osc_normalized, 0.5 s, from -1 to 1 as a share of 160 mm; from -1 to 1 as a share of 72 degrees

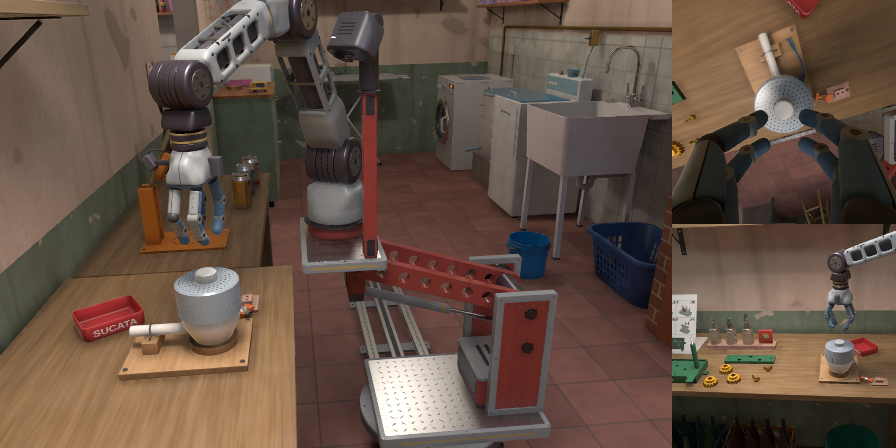R 568 514 239, 0 0 -100, -29 -96 1, 34, tips 18 -25 147, 18 25 147, -18 25 147, -18 -25 146. Camera 391 1418 577, -6 -93 -35, -100 8 -3

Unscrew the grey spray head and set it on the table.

[0.003, 0.001, -0.196, 0.000, 0.000, 0.000, 0.47, 0.000, 0.000, 0.000, 0.000, 0.000, 0.000, 0.000, 0.000, 0.000, 0.000, 0.000, 0.000]
